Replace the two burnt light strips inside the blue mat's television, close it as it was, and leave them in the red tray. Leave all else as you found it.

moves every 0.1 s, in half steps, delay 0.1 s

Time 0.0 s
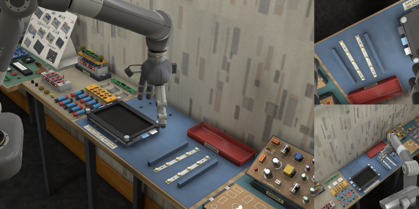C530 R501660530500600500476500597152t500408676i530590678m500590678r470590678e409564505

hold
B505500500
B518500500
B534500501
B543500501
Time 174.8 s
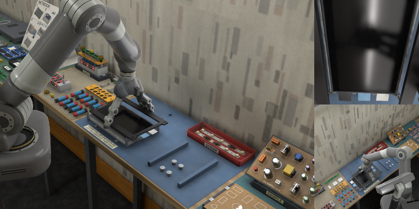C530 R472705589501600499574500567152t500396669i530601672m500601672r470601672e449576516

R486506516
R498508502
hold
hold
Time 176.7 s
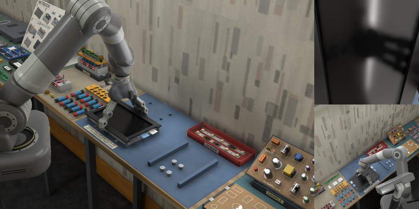C530 R469712593500600500574500567152t500394668i530602671m500602671r470602671e452579519

Rt500497497i500504497m500504497r500504497
Rt500491492i500509492m500509492r500511492
Rt500493493r500508493
Rt500495495i500506495m500506495
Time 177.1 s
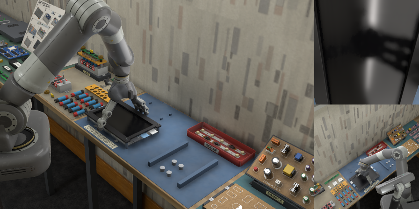C530 R469712593500600500574500567152t500389664i530608667m500608667r470609666e452579519

Rr500502498
R500498500e504504496
R500486500
R500472500
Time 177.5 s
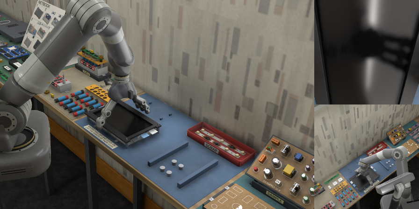C530 R469712593500600500574500567152t500386660i530612663m500612663r470612663e452579519

R500466498
R500468500
R500480500
hold
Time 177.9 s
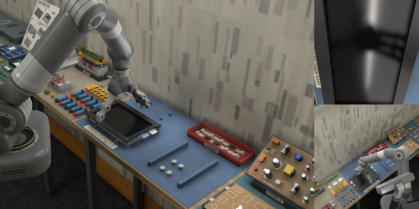C530 R468705593501600500574500567152t500386660i530612663m500612663r470612663e449576516

R502500500
hold
hold
Rt500503503i500502499m500497502r500502499
Rt500509508i500506497m500490507r500502500
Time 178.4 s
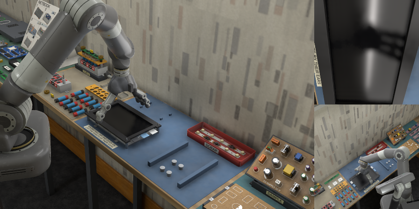C530 R469705593500600500574500567152t500386661i530612663m500612664r470613663e449576516

Rt500517513i500506498m500483512r500509496
Rt500519513i500509496m500482512r500511494
Ri500504498m500487509r500508495
Ri500503498
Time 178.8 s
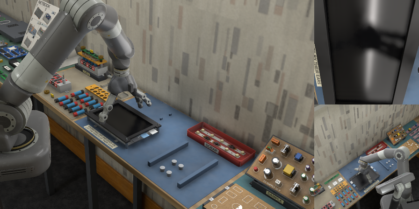C530 R469705593500600500574500567152t500401673i530622659m500596675r470623658e449576516

Ri500502498
Rr500501500
Rt500505500m500495500
R500494500t500512500m500487500
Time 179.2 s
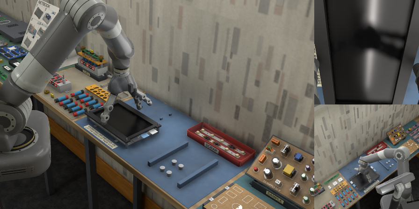C530 R469705593500600500574500567152t500407676i530624657m500591678r470625656e449576516

R500490498t500512500
R506492490t500511499m500490499
R512498480t500508499m500489499
R518500470t500507500m500489500
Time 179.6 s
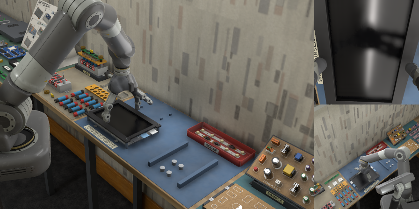C530 R470703590501600500574500567129t500422676i530624657m500574678r470625657e448575515

R524500460t500506500m500488500
R528500454t500507500m500487500
R530500450t500507500m500488500e500496466
R532500448t500508500m500488500e500498464
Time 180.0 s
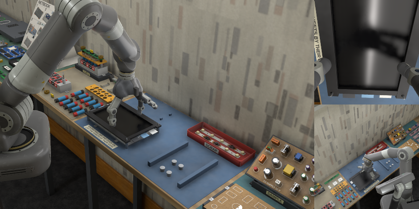C530 R475703582500600500574500567109t500429676i530624657m500561678r470625657e447574510

R532500448t500508500m500488500
R532500448t500509500m500488496
R532500450t500509500m500488491
R532500450500500498500t500510500m500487484
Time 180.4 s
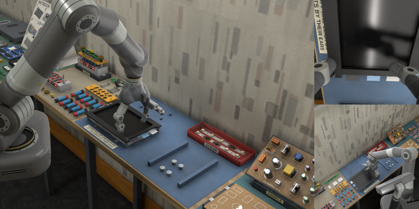C530 R482703570500600500574500567085t500437676i530624657m500546676r470625657e446573502

R532500448t500510500m500488486
R532500448500500500500t500510500m500489491
R532500448t500510496m500492497e500504466
R532500448500500500500t500512490m500496499
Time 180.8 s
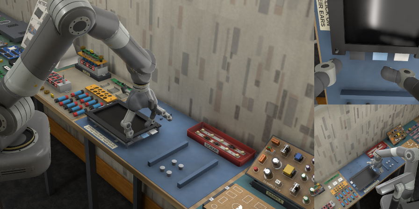C530 R490703559501600500574499567060t500448676i530624657m500531661r470625657e445572496

R530500448t500512486m500497500
R532500450t500511485
R532500450t500510490
R532500448t500508495
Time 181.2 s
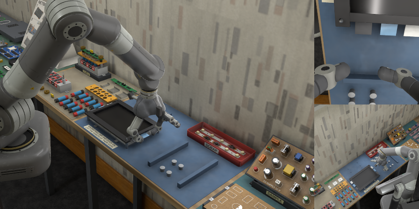C530 R497703546501600501574499567039t500465659i530624657m500527660r470625657e444573488

R532500448t500504500m500499499
R532500450500500498500t500496504i500498502m500495498r500498501
R532500450t500494502i500501500m500499500r500499500
R530500448t500502499r500500499e502510470
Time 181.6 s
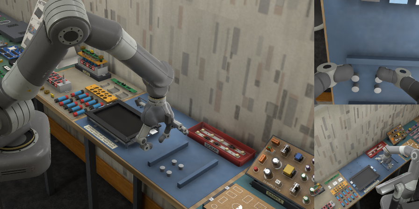C530 R504703536502600501574498568035t500467660i530624658m500525659r470623658e444574484

R530500448500500500500t500506498m500502501r500502499
R532500450
R530502452
R528508454i500502498
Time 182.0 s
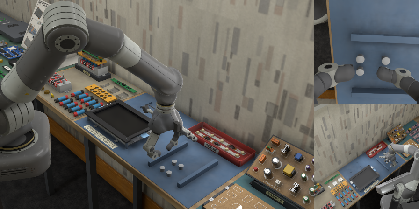C530 R511704523501600501574498568032t500471658i530623659m500526660r470625656e444577477

R526514458
R520522468
R512528480
R506526492500500498500
